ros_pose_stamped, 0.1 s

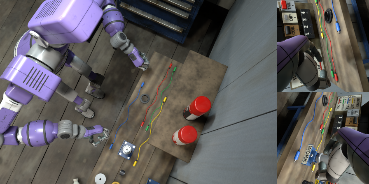R 379 -271 111, 65 -36 -67, 41 91 -9, 13, tips 17 27 106, 17 66 107, 6 44 74, -10 40 66. L 391 241 95, 57 53 -63, -63 77 9, 12, tips 17 -28 106, 18 -66 108, 7 -43 75, -10 -40 66. Base. Camera 538 -286 1320, -9 26 -96, 90 43 3
right_pose: {position: {x: 0.3785, y: -0.2712, z: 0.1110}, orientation: {x: 0.175, y: 0.895, z: -0.124, w: 0.390}}
right_gripper: {position: 0.0127}
right_thumb: {thumb_x: 0.0174, thumb_y: 0.0274, thumb_z: 0.1062}
right_index: {index_x: 0.0173, index_y: 0.0665, index_z: 0.1073}
right_middle: {middle_x: 0.0061, middle_y: 0.0436, middle_z: 0.0743}
right_ring: {ring_x: -0.0098, ring_y: 0.0400, ring_z: 0.0662}
left_pose: {position: {x: 0.3913, y: 0.2408, z: 0.0953}, orientation: {x: -0.284, y: 0.856, z: 0.181, w: 0.393}}
left_gripper: {position: 0.0123}
left_thumb: {thumb_x: 0.0170, thumb_y: -0.0276, thumb_z: 0.1060}
left_index: {index_x: 0.0175, index_y: -0.0664, index_z: 0.1080}
left_middle: {middle_x: 0.0066, middle_y: -0.0433, middle_z: 0.0747}
left_ring: {ring_x: -0.0098, ring_y: -0.0404, ring_z: 0.0661}
base: {forward: 0.0000, left: 0.0000, turn_left: 0.000}

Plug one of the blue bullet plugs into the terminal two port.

right_pose: {position: {x: 0.3786, y: -0.2713, z: 0.1107}, orientation: {x: 0.175, y: 0.895, z: -0.124, w: 0.390}}
right_gripper: {position: 0.0128}
right_thumb: {thumb_x: 0.0174, thumb_y: 0.0271, thumb_z: 0.1062}
right_index: {index_x: 0.0170, index_y: 0.0665, index_z: 0.1073}
right_middle: {middle_x: 0.0060, middle_y: 0.0437, middle_z: 0.0745}
right_ring: {ring_x: -0.0099, ring_y: 0.0400, ring_z: 0.0663}
left_pose: {position: {x: 0.3972, y: 0.2194, z: 0.0870}, orientation: {x: -0.346, y: 0.825, z: 0.213, w: 0.392}}
left_gripper: {position: 0.0124}
left_thumb: {thumb_x: 0.0170, thumb_y: -0.0274, thumb_z: 0.1060}
left_index: {index_x: 0.0169, index_y: -0.0666, index_z: 0.1072}
left_middle: {middle_x: 0.0060, middle_y: -0.0432, middle_z: 0.0749}
left_ring: {ring_x: -0.0098, ring_y: -0.0397, ring_z: 0.0659}
base: {forward: -0.0002, left: -0.0002, turn_left: 0.000}
